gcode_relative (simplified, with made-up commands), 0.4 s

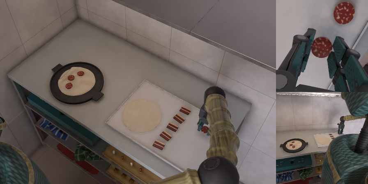R 817 -405 62, -1 0 -100, 2 -100 0, 34. Camera -17 -600 1340, 51 35 -78, 55 -83 -1

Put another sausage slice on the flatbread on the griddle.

G91 G1 X-0.9 Y11.3 Z1.1 A0.0 B0.0 C0.0 S33.3
